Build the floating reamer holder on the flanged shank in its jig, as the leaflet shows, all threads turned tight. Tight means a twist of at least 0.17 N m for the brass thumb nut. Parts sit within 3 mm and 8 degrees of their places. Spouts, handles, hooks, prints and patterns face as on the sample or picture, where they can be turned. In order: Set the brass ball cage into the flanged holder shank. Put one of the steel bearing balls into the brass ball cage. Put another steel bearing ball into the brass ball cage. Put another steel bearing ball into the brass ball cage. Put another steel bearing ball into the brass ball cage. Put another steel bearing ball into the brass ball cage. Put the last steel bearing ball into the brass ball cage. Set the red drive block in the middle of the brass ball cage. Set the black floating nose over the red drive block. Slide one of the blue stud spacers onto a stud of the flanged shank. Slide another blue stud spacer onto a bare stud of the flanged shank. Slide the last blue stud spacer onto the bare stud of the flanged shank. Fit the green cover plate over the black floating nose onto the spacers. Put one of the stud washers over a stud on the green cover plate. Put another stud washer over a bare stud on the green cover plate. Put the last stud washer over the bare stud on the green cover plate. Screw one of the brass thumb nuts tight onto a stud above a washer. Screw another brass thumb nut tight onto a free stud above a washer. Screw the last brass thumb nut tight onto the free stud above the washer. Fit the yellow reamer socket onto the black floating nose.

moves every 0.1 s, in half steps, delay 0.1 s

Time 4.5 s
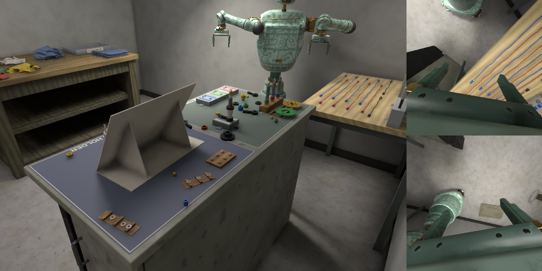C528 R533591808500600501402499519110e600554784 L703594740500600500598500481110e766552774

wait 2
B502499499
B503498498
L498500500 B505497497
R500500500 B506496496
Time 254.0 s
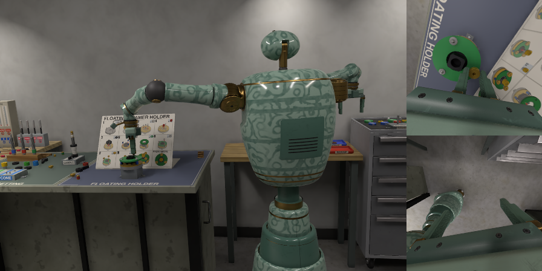C511 R695572715501600499599499513110e624535717 L407598666500600500511500599024e449521611

L501502498498606499500
L501502498498602499500
L501502498499588497500
L501502498500568500510
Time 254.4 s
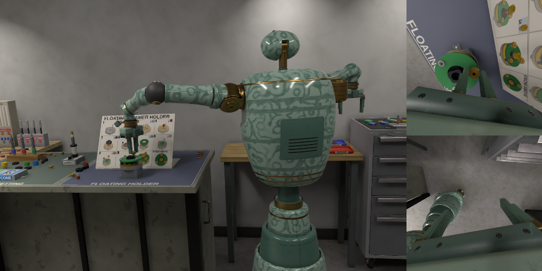C511 R695572715501600499599499513110e624535717 L407598666500600500575500566024e449522610

L501502498500538500507
hold
L500500500
hold
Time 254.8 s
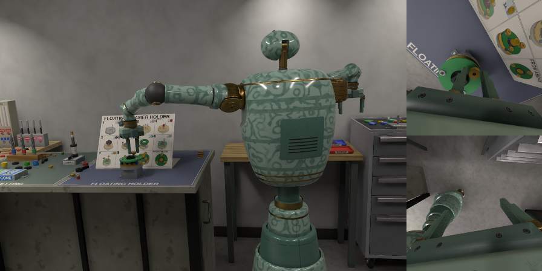C511 R695572715501600499599499513110e624535717 L407598666500600500585500553031e449523610

hold
L500500500500474500500
L500500500500446500500
L500498500500422500500
L499498497500404500500
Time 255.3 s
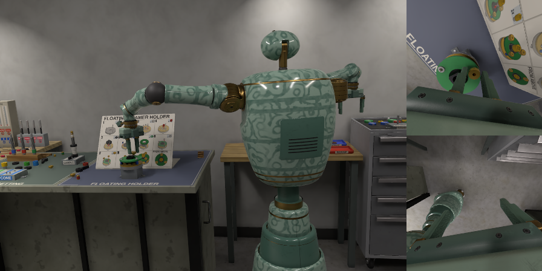C511 R695572715501600499599499513110e624535717 L407598666500600500567500574031e449522611

L501498498499398502500
L500498500499396502500
L500500500502396501500
L501500498502396501500
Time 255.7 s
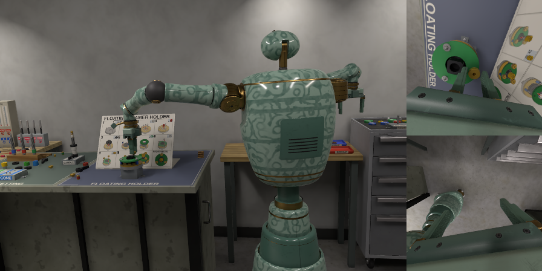C511 R695572715501600499599499513110e624535717 L407598666500600500497500600031e449520611

L501498498500396500500
L500498500500396500500
L500498500500396500500
L500500500500396500500
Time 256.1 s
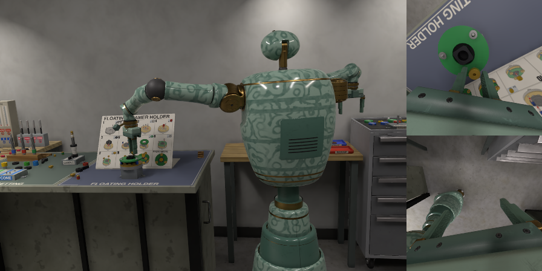C511 R695572715501600499599499513110e624535717 L407598666500600500427500568031e449518613

L500498500499396502500
L500498500499396502500e501494503
L501500498500396500500
L501500498502396501500
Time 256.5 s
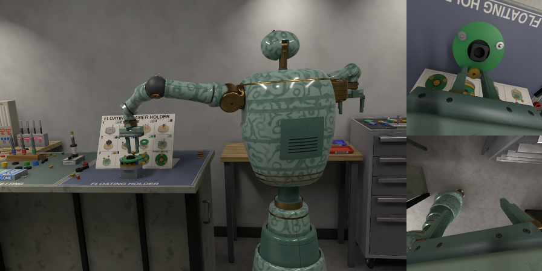C511 R695572715501600499599499513110e624535717 L407598666500600500400500496031e449516614

L501498498502396501500
L500498500500396500500
L500498500500396500500
L500500500500396500500
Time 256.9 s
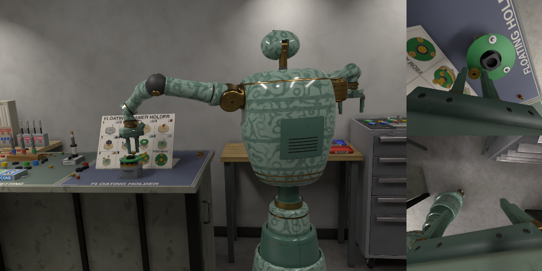C511 R695572715501600499599499513110e624535717 L407598666500600500432500426031e450513616

L502500501502396501500
L501498498502396501500
L500496500500396500500
L500498500500396500500
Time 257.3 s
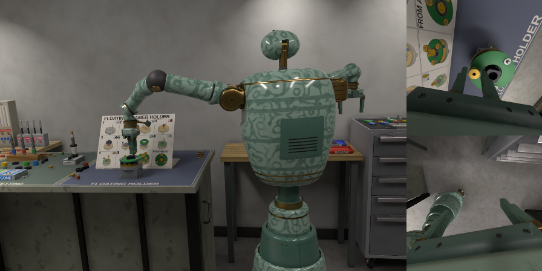C511 R695572715501600499599499513110e624535717 L407598666500600500504500400031e451509620

L500500500499396502500e504486516
L501500498500396500500e501496505
L501498498502396501500e500498500
L500498500502400501500e501496503
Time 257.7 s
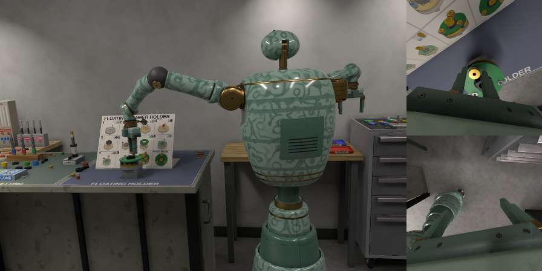C511 R695572715501600499599499513110e624535717 L407598666500600500574500433031e451507622

L500500500500414500500
L500500500500434500500
L501498498499462502500
L501498498
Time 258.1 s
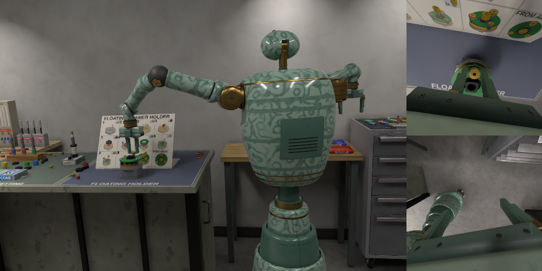C511 R695572715501600499599499513110e624535717 L407598666500600500599500484031e452505624

hold
L500500500501500498469
hold
hold
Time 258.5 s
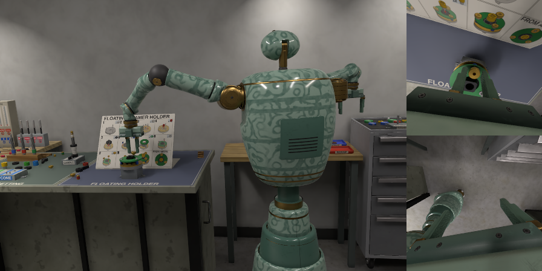C511 R695572715501600499599499513110e624535717 L407598666501600500599499487024e452505624

hold
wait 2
L500500500500528500500
L500500500500558500500
L500500500500582500500
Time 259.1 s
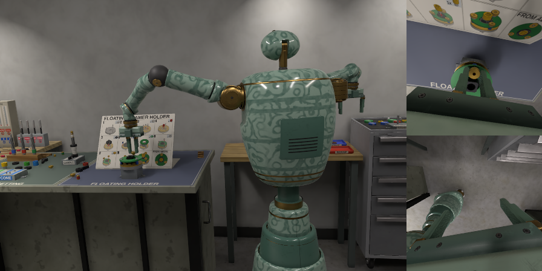C511 R695572715501600499599499513110e624535717 L407598666500600500594500466024e451506622

L501500498500598500500
L501500498501606498500
L501500498501608498500
L501500498500608500500
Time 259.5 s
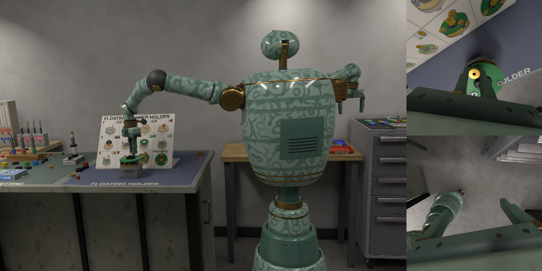C511 R695572715501600499599499513110e624535717 L407598666500600500552500415024e450510618

L500500500498608499500
L500500500498608499500
L501500498500608500500
L501500498500608500500
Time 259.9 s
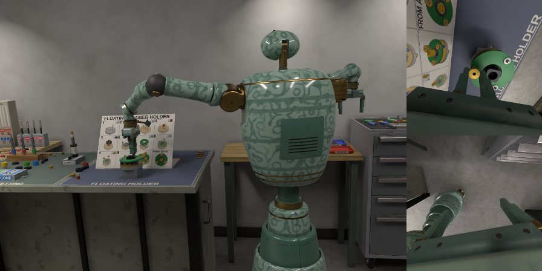C511 R695572715501600499599499513110e624535717 L407598666500600500464500407024e450515614

L501500498498608499500
L501500498498608499500
L501500498500608500500
L501500498501608498500
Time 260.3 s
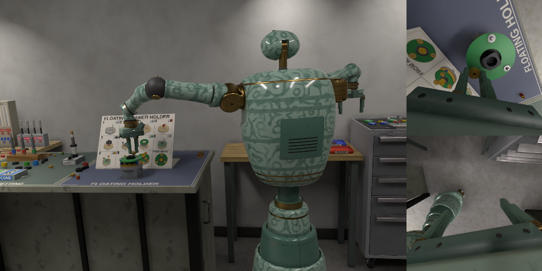C511 R695572715501600499599499513110e624535717 L407598666500600500407500462024e449518612

L501500498498608499500
L501500498498608499500
L501500498498608499500
L501500498500608500500
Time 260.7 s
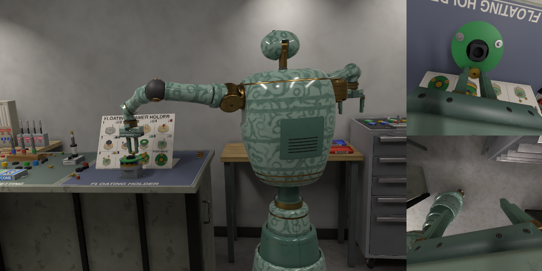C511 R695572715501600499599499513110e624535717 L407598666500600500409500541024e449520611

L501500498501610498500
L501500498498610499500
L501500498498608499500
L501500498498608499500
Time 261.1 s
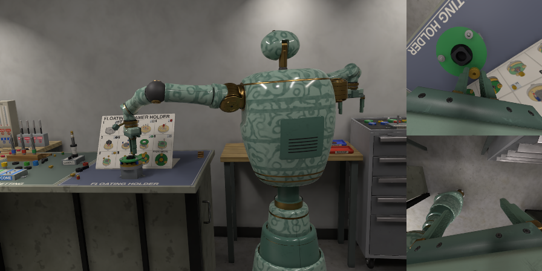C511 R695572715501600499599499513110e624535717 L407598666500600500469500595024e449522611

L501500498500606500500
L501500498500608500500
L501500498498610499500
L501500498498608499500
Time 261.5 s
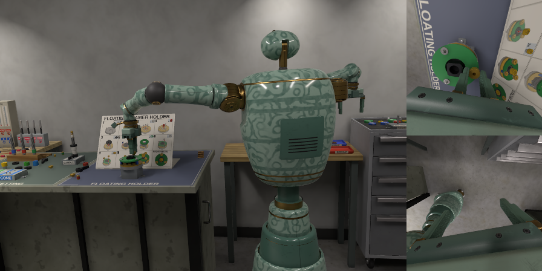C511 R695572715501600499599499513110e624535717 L407598666500600500547500588024e449523610

L501500498498604499500
L501500498500590500500
L501500498500570500510
L501500498500540500508
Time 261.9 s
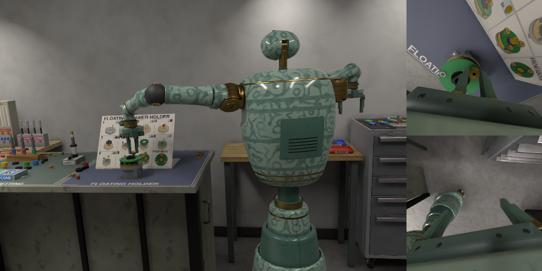C511 R695572715501600499599499513110e624535717 L407598666500600500592500539027e449524610

hold
hold
hold
hold
L500500500500472500500
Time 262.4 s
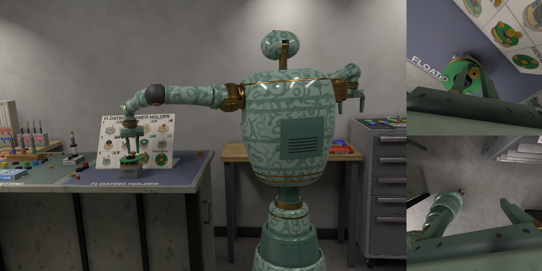C511 R695572715501600499599499513110e624535717 L407598666500600500594500534032e449524610

L500500500500442500500
L500498500500418500500
L500498500500402500500
L500498500500394500500e500502500
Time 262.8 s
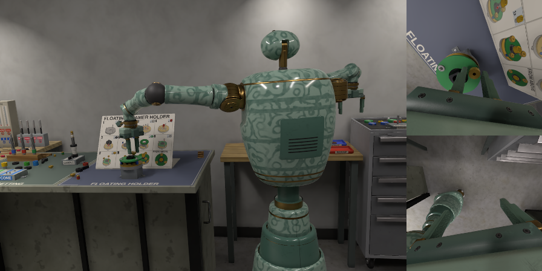C511 R695572715501600499599499513110e624535717 L407598666500600500560500580032e449523610

L501500498500392500500
L501500498502392501500
L500500500501392503500
L500498500499392502500
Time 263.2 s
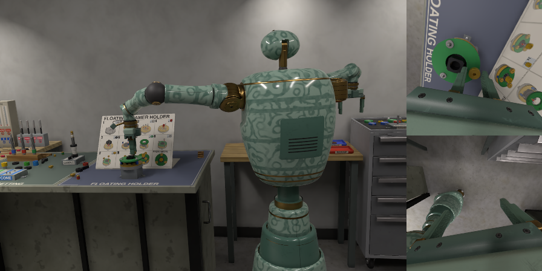C511 R695572715501600499599499513110e624535717 L407598666500600500483500599032e449522610

L500498500500392500500
L501500498500392500500
L501500498500392500500
L500498500500392500500
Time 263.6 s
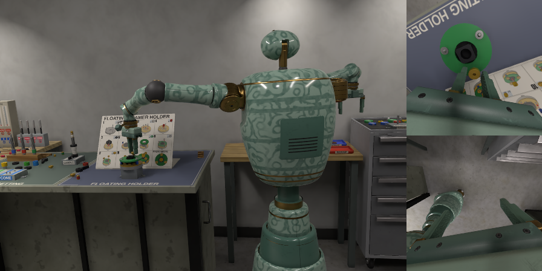C511 R695572715501600499599499513110e624535717 L407598666500600500417500555032e449520611

L500498500500392500500
L501498498500392500500
L501500498500392500500
L500500500501392503500
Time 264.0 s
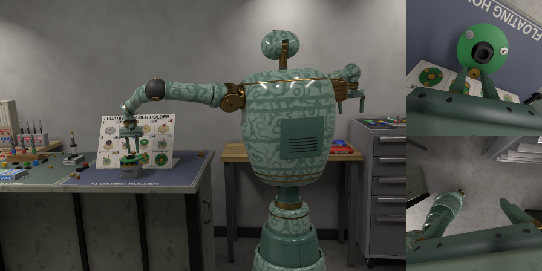C511 R695572715501600499599499513110e624535717 L407598666500600500401500487032e449519612

L500500500499392502500
L501498498500394500500
L501498498502392501500
L500498500502392501500
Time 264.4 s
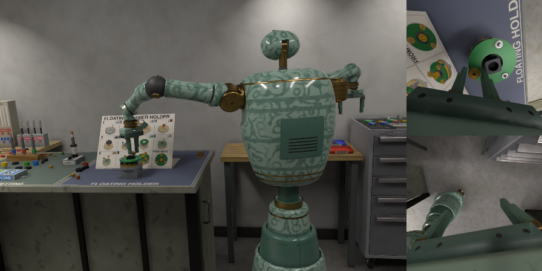C511 R695572715501600499599499513110e624535717 L407598666500600500450500413032e450515614

L500500500500394500500e502490508
L500498500500392500500
L500498500500392500500
L500498500502392501500
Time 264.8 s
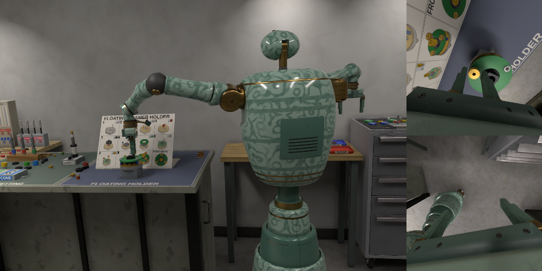C511 R695572715501600499599499513110e624535717 L407598666500600500529500404032e450512617

L501500498502392501500
L501500498500392500500
L500500500500396500500
L500498500499412502500
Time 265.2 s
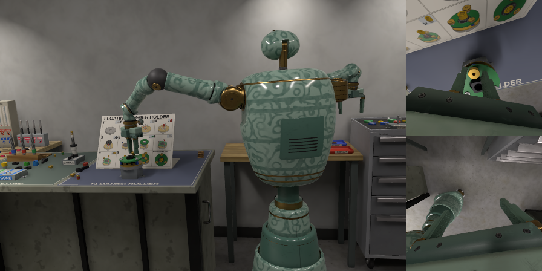C511 R695572715501600499599499513110e624535717 L407598666500600500589500455032e451507621

L500498500499432502500
L501498498500460500500
hold
hold
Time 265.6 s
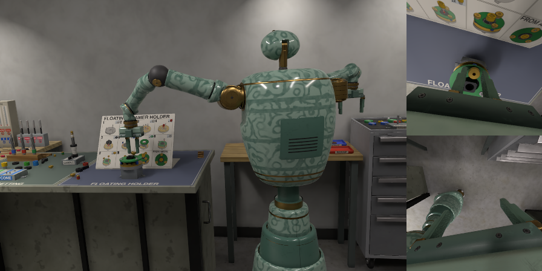C511 R695572715501600499599499513110e624535717 L407598666500600500599500486032e452505624

L500500500500502500469
hold
hold
hold
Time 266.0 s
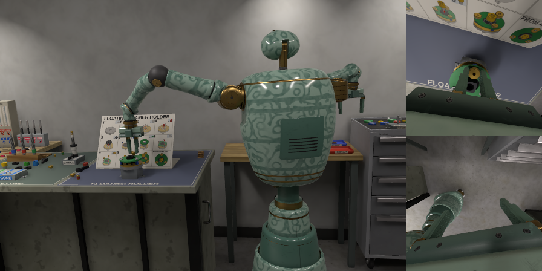C511 R695572715501600499599499513110e624535717 L407598666500600500599500486024e452505624

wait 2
L500500500500526500500
L500500500500558500500
L500500500501582498500
L501500498501598498500
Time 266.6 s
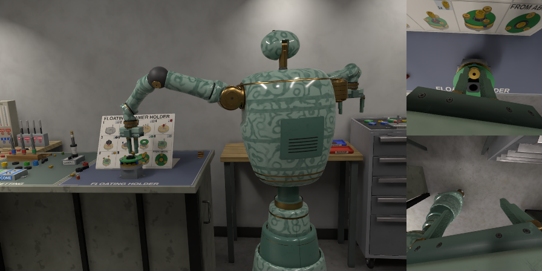C511 R695572715501600499599499513110e624535717 L407598666500600500587500450024e451508621

L501500498500606500500
L501500498500608500500
L501500498501608498500
L501500498499608497500
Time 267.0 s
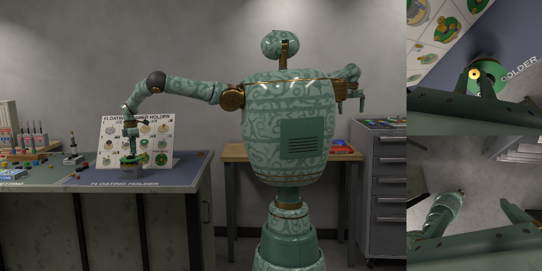C511 R695572715501600499599499513110e624535717 L407598666500600500524500403024e450512616

L501500498498608499500
L501500498500608500500
L501500498500608500500
L501500498498608499500
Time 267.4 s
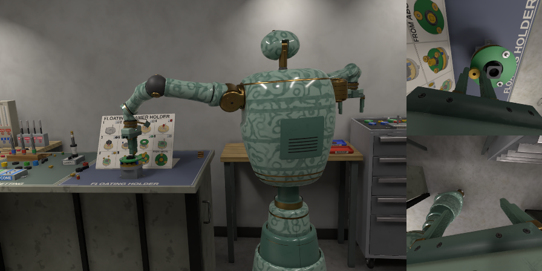C511 R695572715501600499599499513110e624535717 L407598666500600500445500416024e449516614

L501500498498608499500
L501500498500608500500
L501500498501608498500
L501500498498608499500
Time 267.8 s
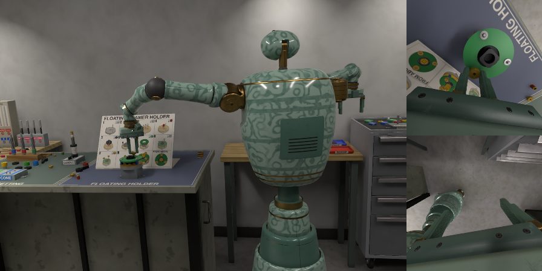C511 R695572715501600499599499513110e624535717 L407598666500600500402500482024e449519612

L501500498498608499500
L501500498500608500500
L501500498501608498500
L501500498498610499500
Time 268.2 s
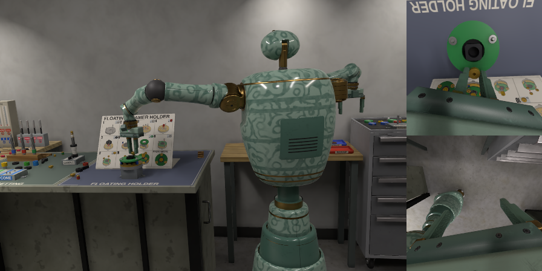C511 R695572715501600499599499513110e624535717 L407598666500600500420500560024e449520611

L501500498498608499500
L501500498500608500500
L501500498500608500500
L501500498498608499500
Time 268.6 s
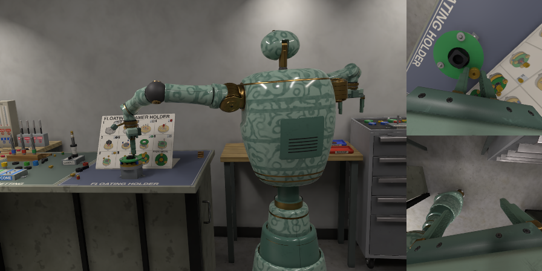C511 R695572715501600499599499513110e624535717 L407598666500600500488500599024e449522611

L501500498498608499500
L501500498499608497500
L501500498501610498500
L501500498500606500500
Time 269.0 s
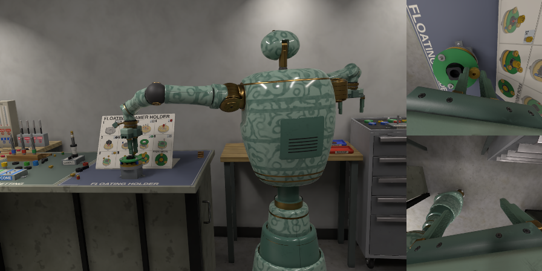C511 R695572715501600499599499513110e624535717 L407598666500600500565500576024e449523610

L501500498500590500500
L501500498500570500510
L501500498500540500508
hold
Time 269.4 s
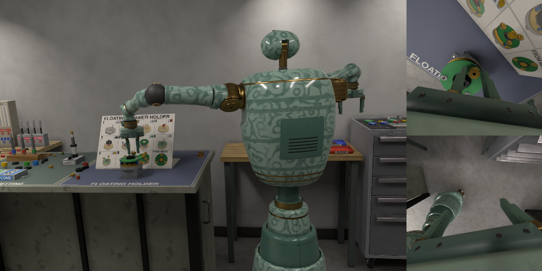C511 R695572715501600499599499513110e624535717 L407599666500600500594500534032e449524610

hold
hold
hold
L500500500500472500500
L500500500500442500500
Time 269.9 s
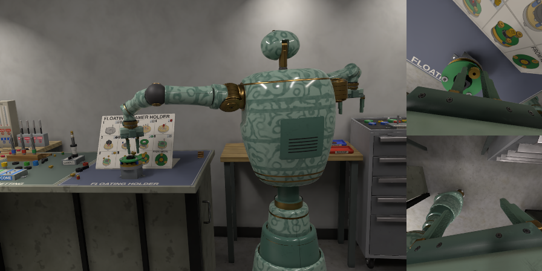C511 R695572715501600499599499513110e624535717 L407599666500600500591500541032e449524610

L500498500500418500500e500502500
L500498500500400500500
L500498500500394500500
L501498498500392500500
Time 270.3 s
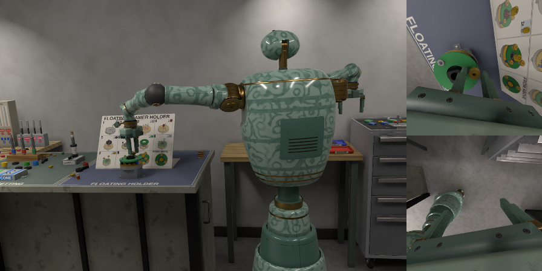C511 R695572715501600499599499513110e624535717 L407599666500600500552500585032e449524610

L501500498499392502500
L501500498499392502500
L500498500500392500500
L500498500500392500500
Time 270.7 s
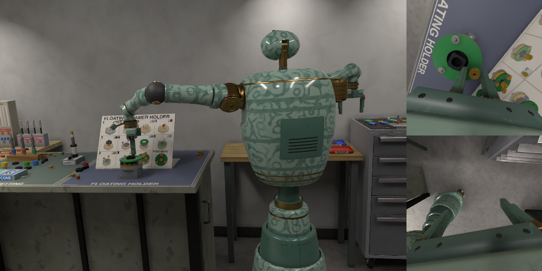C511 R695572715501600499599499513110e624535717 L407599666500600500464500593032e449522611

L500498500499392502500
L501500498501392503500
L501500498502392501500
L500498500500392500500e501498503
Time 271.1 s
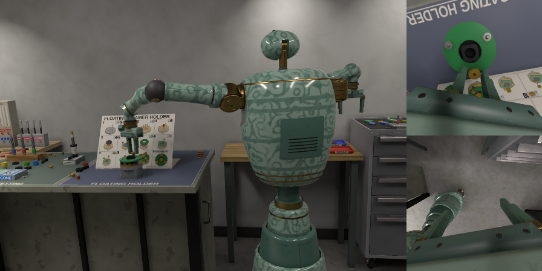C511 R695572715501600499599499513110e624535717 L407599666500600500407500538032e449519612

L500498500500392500500
L500500500500392500500
L500498500500392500500
L500498500500392500500
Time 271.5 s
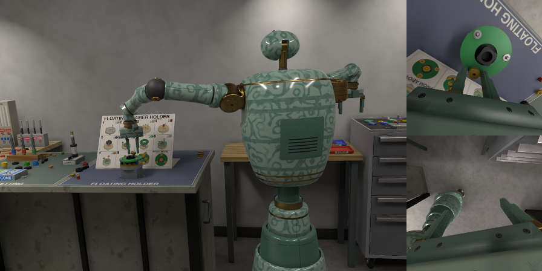C511 R695572715501600499599499513110e624535717 L407599666500600500409500458032e449518613

L501498498501392503500
L501498498501392503500
L501498498500392500500
L500500500500392500500
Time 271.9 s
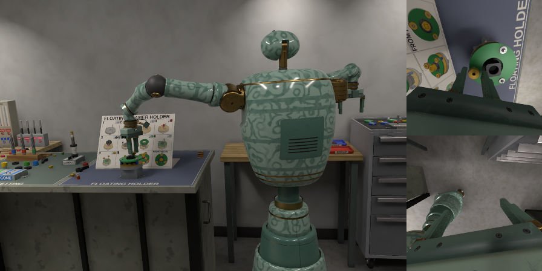C511 R695572715501600499599499513110e624535717 L407598666500600500468500405032e450515615

L500500500502392501500
L500498500502392501500e502486508
L502498501502392501500
L500498500500392500500
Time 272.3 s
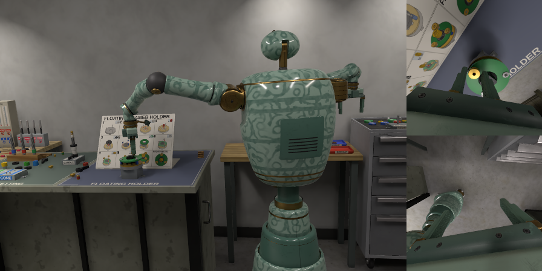C511 R695572715501600499599499513110e624535717 L407598666500600500548500412032e450511617

L500498500500392500500
L500498500500396500500
L501498498500410500500
L501500498502430501500
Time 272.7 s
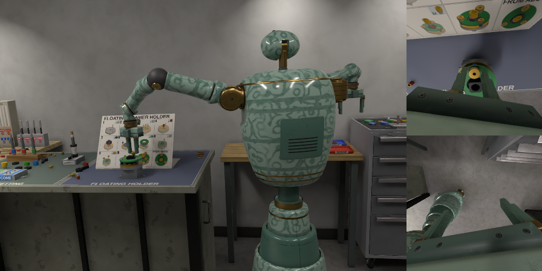C511 R695572715501600499599499513110e624535717 L407598666501600500595499470032e451507622

L500500500502462501500
L500500500500488500500
hold
L501500498500500500469
